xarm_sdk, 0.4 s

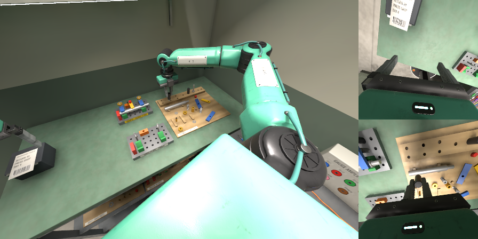R 620 -389 995, 0 0 -100, -19 -98 0, 19. L 567 237 1093, 0 0 -100, 0 -100 0, 110. Base. Head -40 48. Camera 116 -51 1439, 51 -43 -75, -64 -77 0
right.set_servo_cartesian([619.6, -388.9, 994.6, 179.8, -0.2, -11.2])
right.set_gripper_position(146)
left.set_servo_cartesian([566.5, 237.3, 1093.2, -180.0, 0.1, 0.0])
left.set_gripper_position(850)
base.move(0.0, 0.0, 0.0)
head.move(-39.8, 48.3)

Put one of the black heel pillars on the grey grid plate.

right.set_servo_cartesian([594.1, -289.3, 995.8, 180.0, 0.0, -11.2])
right.set_gripper_position(3)
left.set_servo_cartesian([566.3, 237.6, 1093.2, -180.0, 0.0, 0.0])
base.move(-0.1, 0.1, 0.0)
